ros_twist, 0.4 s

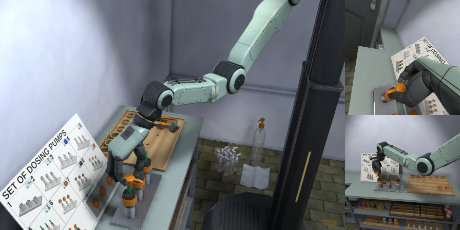R 516 622 171, -4 0 -100, 71 70 -3, 26, tips 19 32 148, 31 76 150, 8 77 149, -13 52 68. Camera 267 1446 883, 13 -86 -50, -98 -17 4

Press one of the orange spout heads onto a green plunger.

twist: {linear: {x: -0.001, y: 0.000, z: -0.031}, angular: {x: 0.00, y: 0.00, z: 0.00}}
gripper: {position: 0.010}
thumb: {thumb_x: 0.005, thumb_y: 0.031, thumb_z: -0.015}
index: {index_x: -0.003, index_y: -0.015, index_z: -0.006}
middle: {middle_x: -0.002, middle_y: -0.016, middle_z: -0.006}
ring: {ring_x: 0.000, ring_y: 0.000, ring_z: 0.000}
